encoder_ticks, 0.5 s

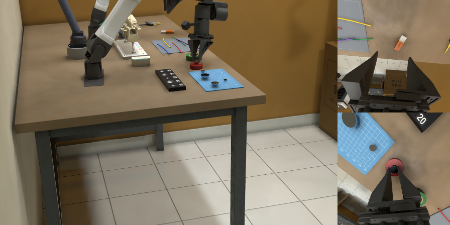R joints 14 40 74 76 102 -47, 433 -275 37, -11 -24 -97, -88 47 -1, 19. L joints 1 23 77 78 91 2, 396 295 117, 2 1 -100, -3 100 1, 75. Camera 125 -2072 548, 10 92 -37, 99 -12 -3
2207,2499,2895,2907,3205,1512,19,2057,2311,2930,2939,3079,2074,75

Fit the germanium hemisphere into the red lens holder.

2209,2502,2909,2890,3206,1513,17,2057,2311,2930,2939,3079,2074,75
